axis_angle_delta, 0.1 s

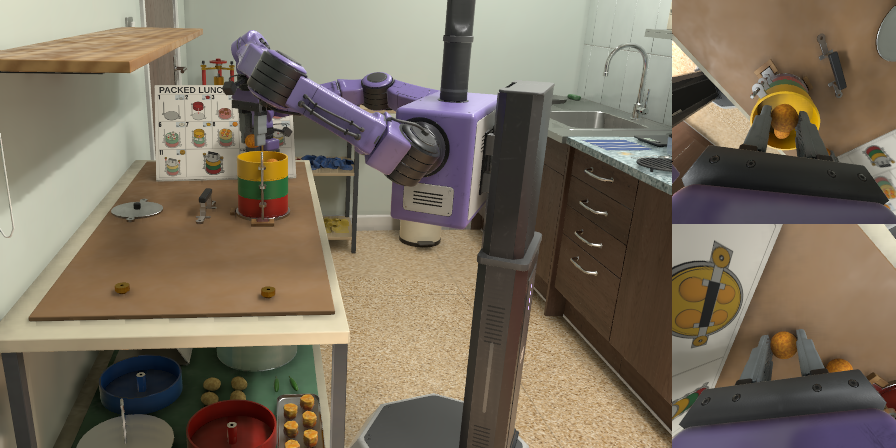R 645 -168 29, 0 0 -100, -96 26 0, 35. L 510 103 210, -1 0 -100, 97 -26 -1, 36. Base. Camera -305 1433 536, 38 -86 -33, -91 -41 2

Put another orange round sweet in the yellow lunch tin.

right position: 0.0 0.1 0.0; gripper: 3.4
left position: 0.7 -0.8 -5.4; rotation: -0.60 -0.79 0.13 0.7; gripper: 3.4
base: 0.0 0.0 0.0
